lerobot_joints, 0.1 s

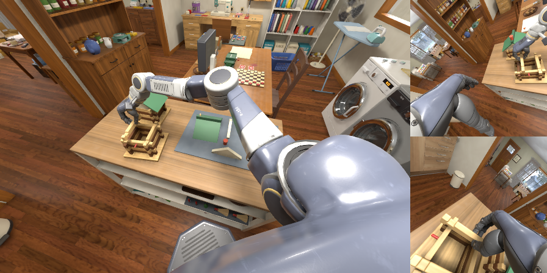R joints 3 92 -107 37 126 -45 -31, 675 50 176, 1 6 -100, 58 82 5, 11, tips 16 33 125, 24 59 126, 7 59 126, -10 43 56, -22 42 51. L joints 61 95 -41 97 79 -107 30, 465 307 427, 0 0 -100, -100 0 0, 96, tips 15 12 123, 21 -106 124, 4 -106 125, -13 -107 122, -28 -104 102. Torso joints 630. Base. Head -28 51. Camera 101 -34 645, 55 -30 -78, -47 -88 0
{"right_j1.pos": 2.6, "right_j2.pos": 92.2, "right_j3.pos": -107.1, "right_j4.pos": 37.4, "right_j5.pos": 125.6, "right_j6.pos": -45.5, "right_j7.pos": -30.8, "right_grip.pos": 11, "right_thumb_x.pos": 15.6, "right_thumb_y.pos": 33.5, "right_thumb_z.pos": 124.7, "right_index_x.pos": 24.4, "right_index_y.pos": 59.4, "right_index_z.pos": 125.7, "right_middle_x.pos": 6.7, "right_middle_y.pos": 59.3, "right_middle_z.pos": 125.7, "right_ring_x.pos": -10.4, "right_ring_y.pos": 43.1, "right_ring_z.pos": 55.7, "right_little_x.pos": -22.1, "right_little_y.pos": 42.0, "right_little_z.pos": 50.8, "left_j1.pos": 61.3, "left_j2.pos": 94.6, "left_j3.pos": -41.4, "left_j4.pos": 97.2, "left_j5.pos": 78.6, "left_j6.pos": -106.9, "left_j7.pos": 29.9, "left_grip.pos": 100, "left_thumb_x.pos": 15.1, "left_thumb_y.pos": 12.0, "left_thumb_z.pos": 123.1, "left_index_x.pos": 21.1, "left_index_y.pos": -105.7, "left_index_z.pos": 124.2, "left_middle_x.pos": 4.0, "left_middle_y.pos": -106.2, "left_middle_z.pos": 125.3, "left_ring_x.pos": -12.5, "left_ring_y.pos": -106.9, "left_ring_z.pos": 121.6, "left_little_x.pos": -28.1, "left_little_y.pos": -104.4, "left_little_z.pos": 102.2, "t1.pos": 629.9, "forward.pos": 0.0, "left.pos": 0.0, "turn_left.pos": 0.0, "pan.pos": -28.2, "tilt.pos": 51.3}

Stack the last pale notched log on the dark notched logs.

{"right_j1.pos": -4.9, "right_j2.pos": 89.4, "right_j3.pos": -105.9, "right_j4.pos": 24.8, "right_j5.pos": 126.5, "right_j6.pos": -47.6, "right_j7.pos": -35.0, "right_grip.pos": 0, "right_thumb_x.pos": 17.9, "right_thumb_y.pos": 50.7, "right_thumb_z.pos": 119.3, "right_index_x.pos": 22.6, "right_index_y.pos": 50.6, "right_index_z.pos": 122.8, "right_middle_x.pos": 5.6, "right_middle_y.pos": 50.5, "right_middle_z.pos": 121.4, "right_ring_x.pos": -10.7, "right_ring_y.pos": 43.5, "right_ring_z.pos": 55.6, "right_little_x.pos": -21.7, "right_little_y.pos": 42.0, "right_little_z.pos": 50.8, "left_j1.pos": 61.3, "left_j2.pos": 94.8, "left_j3.pos": -41.3, "left_j4.pos": 97.2, "left_j5.pos": 78.7, "left_j6.pos": -107.0, "left_j7.pos": 30.0, "left_grip.pos": 100, "left_thumb_x.pos": 15.1, "left_thumb_y.pos": 12.0, "left_thumb_z.pos": 123.1, "left_index_x.pos": 21.1, "left_index_y.pos": -105.7, "left_index_z.pos": 124.2, "left_middle_x.pos": 4.0, "left_middle_y.pos": -106.2, "left_middle_z.pos": 125.3, "left_ring_x.pos": -12.5, "left_ring_y.pos": -106.9, "left_ring_z.pos": 121.6, "left_little_x.pos": -28.1, "left_little_y.pos": -104.4, "left_little_z.pos": 102.2, "t1.pos": 629.4, "forward.pos": -0.1, "left.pos": 0.1, "turn_left.pos": 0.0, "pan.pos": -28.1, "tilt.pos": 51.2}
